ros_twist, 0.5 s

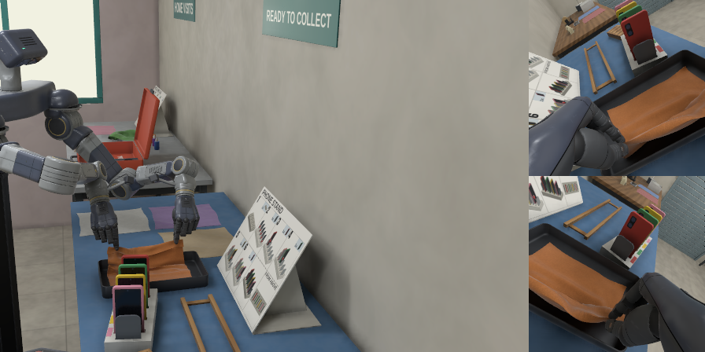R 410 -93 93, 15 9 -98, 51 -86 0, 0, tips 16 38 125, 17 52 126, 6 45 63, -10 43 56, -22 42 51. L 572 4 95, -15 -9 -98, -51 86 0, 0, tips 16 -38 125, 17 -51 126, 6 -45 63, -10 -43 56, -22 -42 51. Base. Camera 1176 -1644 820, -19 94 -28, 98 21 4

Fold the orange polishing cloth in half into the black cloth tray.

right_twist: {linear: {x: 0.009, y: -0.016, z: -0.003}, angular: {x: -0.04, y: -0.03, z: 0.00}}
right_gripper: {position: 0.000}
right_thumb: {thumb_x: 0.000, thumb_y: 0.000, thumb_z: 0.000}
right_index: {index_x: 0.000, index_y: 0.000, index_z: 0.000}
right_middle: {middle_x: 0.000, middle_y: 0.000, middle_z: 0.000}
right_ring: {ring_x: 0.000, ring_y: 0.000, ring_z: 0.000}
right_little: {little_x: 0.000, little_y: 0.000, little_z: 0.000}
left_twist: {linear: {x: 0.010, y: -0.017, z: -0.003}, angular: {x: -0.04, y: -0.03, z: 0.00}}
left_gripper: {position: 0.000}
left_thumb: {thumb_x: 0.000, thumb_y: 0.000, thumb_z: 0.000}
left_index: {index_x: 0.000, index_y: 0.000, index_z: 0.000}
left_middle: {middle_x: 0.000, middle_y: 0.000, middle_z: 0.000}
left_ring: {ring_x: 0.000, ring_y: 0.000, ring_z: 0.000}
left_little: {little_x: 0.000, little_y: 0.000, little_z: 0.000}
cmd_vel: {linear: {x: 0.000, y: 0.000}, angular: {z: 0.000}}
